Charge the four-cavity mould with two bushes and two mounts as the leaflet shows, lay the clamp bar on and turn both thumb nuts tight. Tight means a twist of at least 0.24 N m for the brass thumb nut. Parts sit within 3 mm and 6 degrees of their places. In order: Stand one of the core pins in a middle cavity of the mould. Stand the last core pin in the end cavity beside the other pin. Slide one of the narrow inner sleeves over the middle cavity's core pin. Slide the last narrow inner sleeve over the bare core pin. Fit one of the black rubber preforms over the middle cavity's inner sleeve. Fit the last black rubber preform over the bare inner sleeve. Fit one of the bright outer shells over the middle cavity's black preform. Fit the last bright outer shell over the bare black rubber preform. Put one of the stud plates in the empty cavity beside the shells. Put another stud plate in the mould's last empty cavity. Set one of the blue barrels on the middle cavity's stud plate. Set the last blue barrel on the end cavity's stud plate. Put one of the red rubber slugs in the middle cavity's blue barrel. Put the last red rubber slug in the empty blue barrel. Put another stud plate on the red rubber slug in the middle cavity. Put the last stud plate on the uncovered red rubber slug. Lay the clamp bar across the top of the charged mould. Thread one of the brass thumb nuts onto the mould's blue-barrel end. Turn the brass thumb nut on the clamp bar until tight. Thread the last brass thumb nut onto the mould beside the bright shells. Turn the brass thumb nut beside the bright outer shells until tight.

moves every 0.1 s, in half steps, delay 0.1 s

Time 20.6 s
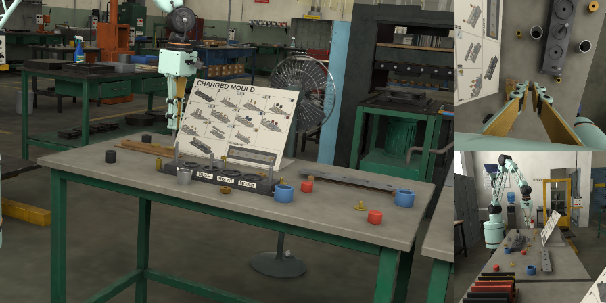C513 R461586699499600502456501410010e381418674

R552502407
R552506407
R550512413
R540524430
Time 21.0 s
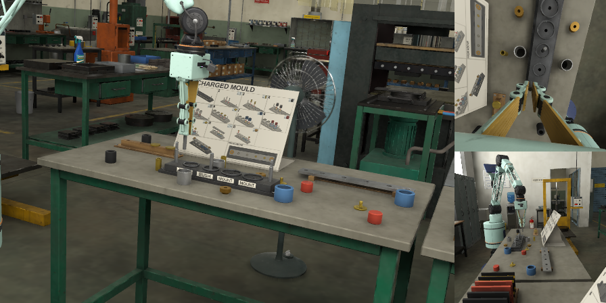C513 R472586680499600502456501410010e387420664

R527536451
R515534473
R505526490
R500514500
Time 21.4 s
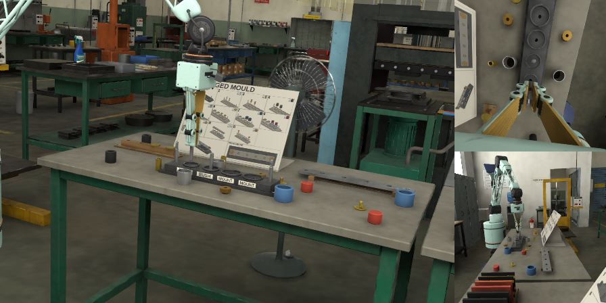C513 R477593670499600501456500410010e395424659

hold
hold
hold
hold
hold
